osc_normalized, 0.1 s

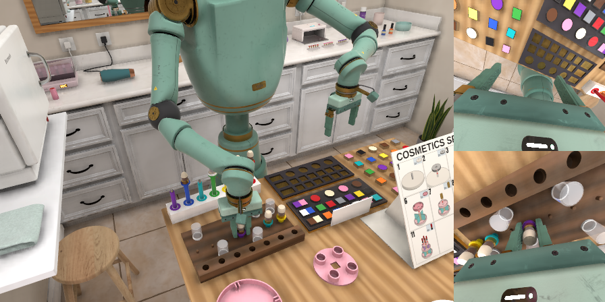R 441 -306 30, 0 0 -100, -34 -94 0, 27. L 377 162 171, -1 0 -100, 0 -100 0, 110. Base. Camera 951 -650 713, -71 44 -55, 56 83 -6

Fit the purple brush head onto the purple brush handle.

[-0.009, 0.000, 0.057, 0.000, 0.000, 0.000, 1.00, 0.000, 0.000, 0.000, 0.000, 0.000, 0.000, -1.00, 0.000, 0.000, 0.000]
